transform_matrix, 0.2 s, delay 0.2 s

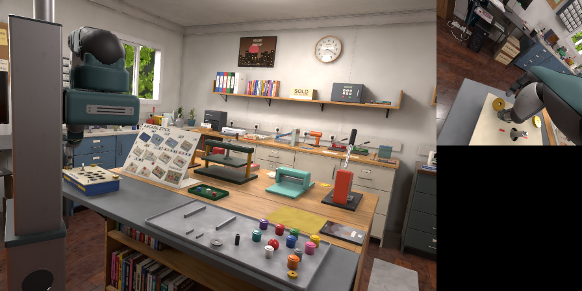R 69 622 79, 0 0 -100, 4 100 0, 20, tips 11 21 124, 15 68 125, 7 44 74. Base. Camera -137 -837 452, 58 80 -16, 82 -57 9
matrix: -0.999 0.038 0.000 0.069 0.038 0.999 -0.002 0.622 0.000 -0.002 -1.000 0.079; gripper: 0.020; thumb: 0.011 0.021 0.124; index: 0.015 0.068 0.125; middle: 0.007 0.044 0.074
base: 0.000 0.000 0.000

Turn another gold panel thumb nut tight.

matrix: -1.000 0.001 0.000 0.045 0.001 1.000 0.000 0.602 0.000 0.000 -1.000 0.079; gripper: 0.015; thumb: 0.017 0.027 0.124; index: 0.015 0.069 0.125
